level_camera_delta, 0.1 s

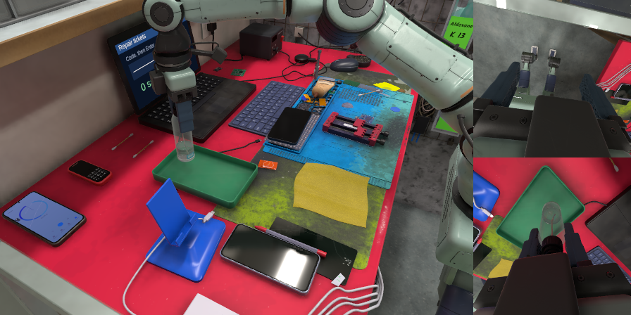R -122 383 585, 0 100 0, -44 0 90, 37. L 340 261 -14, 0 100 0, -88 0 47, 94. Camera 522, -1 64 77, 100 2 0

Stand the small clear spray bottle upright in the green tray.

R486531501500501501490 L500500500
